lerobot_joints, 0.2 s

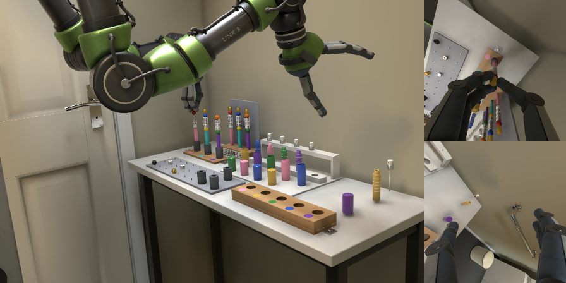R joints 16 2 118 9 -104 13, 578 -348 300, 78 -24 -58, 47 -39 79, 126, tips 0 -75 146, 12 74 147, -12 74 147. L joints 12 22 74 -10 -58 -165, 656 365 167, 0 0 -100, 90 43 0, 0, tips 0 10 145, 12 -11 147, -12 -4 145. Torso joints 779. Base. Camera -174 -952 416, 55 80 -24, 81 -58 -7
{"right_j1.pos": 16.2, "right_j2.pos": 2.2, "right_j3.pos": 117.6, "right_j4.pos": 9.0, "right_j5.pos": -103.8, "right_j6.pos": 13.4, "right_grip.pos": 100, "right_thumb_x.pos": 0.0, "right_thumb_y.pos": -74.9, "right_thumb_z.pos": 145.6, "right_index_x.pos": 11.5, "right_index_y.pos": 73.7, "right_index_z.pos": 146.7, "right_middle_x.pos": -11.5, "right_middle_y.pos": 73.7, "right_middle_z.pos": 146.7, "left_j1.pos": 12.5, "left_j2.pos": 22.4, "left_j3.pos": 74.3, "left_j4.pos": -9.8, "left_j5.pos": -57.8, "left_j6.pos": -164.9, "left_grip.pos": 0, "left_thumb_x.pos": 0.0, "left_thumb_y.pos": 10.3, "left_thumb_z.pos": 144.7, "left_index_x.pos": 11.5, "left_index_y.pos": -10.6, "left_index_z.pos": 146.9, "left_middle_x.pos": -11.5, "left_middle_y.pos": -3.8, "left_middle_z.pos": 145.1, "t1.pos": 779.4, "forward.pos": 0.0, "left.pos": 0.0, "turn_left.pos": 0.0}

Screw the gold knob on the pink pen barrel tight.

{"right_j1.pos": 16.2, "right_j2.pos": 2.2, "right_j3.pos": 117.6, "right_j4.pos": 9.0, "right_j5.pos": -103.8, "right_j6.pos": 13.4, "right_grip.pos": 100, "right_thumb_x.pos": 0.0, "right_thumb_y.pos": -74.8, "right_thumb_z.pos": 145.6, "right_index_x.pos": 11.5, "right_index_y.pos": 73.6, "right_index_z.pos": 146.8, "right_middle_x.pos": -11.5, "right_middle_y.pos": 73.6, "right_middle_z.pos": 146.8, "left_j1.pos": 12.6, "left_j2.pos": 22.4, "left_j3.pos": 74.5, "left_j4.pos": -9.5, "left_j5.pos": -57.7, "left_j6.pos": -165.1, "left_grip.pos": 0, "left_thumb_x.pos": 0.0, "left_thumb_y.pos": 5.7, "left_thumb_z.pos": 143.2, "left_index_x.pos": 11.5, "left_index_y.pos": -3.5, "left_index_z.pos": 143.9, "left_middle_x.pos": -11.5, "left_middle_y.pos": -3.9, "left_middle_z.pos": 145.6, "t1.pos": 779.4, "forward.pos": 0.0, "left.pos": 0.1, "turn_left.pos": 0.0}
